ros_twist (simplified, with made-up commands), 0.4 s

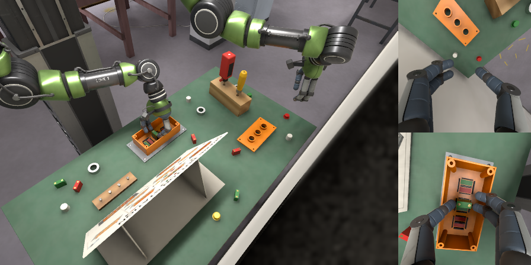R 281 87 902, -3 -29 -96, -96 -25 11, 32, tips 0 -25 145, 12 27 147, -12 22 145. L 610 480 1068, 0 0 -100, -62 78 0, 40, tips 0 29 145, 12 -28 146, -12 -28 146. Base. Camera 736 -222 1604, -37 48 -79, 74 67 6

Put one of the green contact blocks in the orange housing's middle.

right_twist: {linear: {x: 0.001, y: 0.001, z: 0.021}, angular: {x: 0.00, y: 0.00, z: 0.00}}
right_gripper: {position: 0.072}
right_thumb: {thumb_x: 0.000, thumb_y: -0.018, thumb_z: -0.002}
right_index: {index_x: 0.000, index_y: 0.000, index_z: 0.000}
right_middle: {middle_x: 0.000, middle_y: 0.022, middle_z: 0.000}
left_twist: {linear: {x: 0.000, y: 0.000, z: 0.000}, angular: {x: 0.00, y: 0.00, z: 0.00}}
left_gripper: {position: 0.040}
left_thumb: {thumb_x: 0.000, thumb_y: 0.000, thumb_z: 0.000}
left_index: {index_x: 0.000, index_y: 0.000, index_z: 0.000}
left_middle: {middle_x: 0.000, middle_y: 0.000, middle_z: 0.000}
cmd_vel: {linear: {x: 0.000, y: 0.000}, angular: {z: 0.000}}
